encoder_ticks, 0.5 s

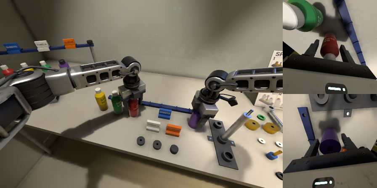R joints 102 50 -125 101 -87 63 -37, 438 -258 54, 0 0 -100, -100 7 0, 72. L joints 79 14 -88 74 -100 86 -90, 501 39 75, 0 0 -100, 51 -86 0, 68. Torso joints 456. Base. Head 0 42. Camera 124 0 486, 74 0 -67, 0 -100 0
3210,2614,624,3202,1061,2768,1622,72,2951,2211,1044,2886,914,3029,1029,68,456,0,0,2048,2047,2526

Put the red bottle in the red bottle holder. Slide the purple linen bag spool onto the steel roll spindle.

3210,2614,625,3203,1061,2768,1622,71,2951,2212,1044,2887,914,3029,1030,65,456,0,0,2048,2047,2526
